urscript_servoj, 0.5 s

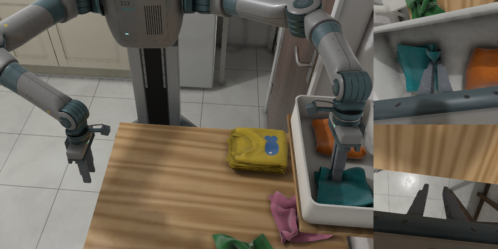R joints 99 30 -113 96 90 -68 -20, 654 -153 136, 10 0 -99, 99 -7 10, 36. L joints 111 45 -116 47 106 -76 -95, 787 578 338, 28 5 -96, -96 7 -28, 9. Torso joints 724. Base. Camera 1388 198 1184, -68 -2 -74, -2 100 -1
servoj([1.7196, 0.5169, -1.9721, 1.6800, 1.5651, -1.1904, -0.3451]) # right
rq_move(183) # right
servoj([1.9451, 0.7926, -2.0315, 0.8179, 1.8424, -1.3246, -1.6596]) # left
rq_move(238) # left
set_torso([0.724])
set_base([0.000, 0.000, 0.0000])

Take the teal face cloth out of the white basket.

servoj([1.7204, 0.5183, -1.9726, 1.6846, 1.5630, -1.1898, -0.3415]) # right
servoj([2.0292, 0.8276, -2.0249, 0.9354, 1.7806, -1.1816, -1.5552]) # left
rq_move(246) # left
set_base([0.000, 0.000, 0.0002])
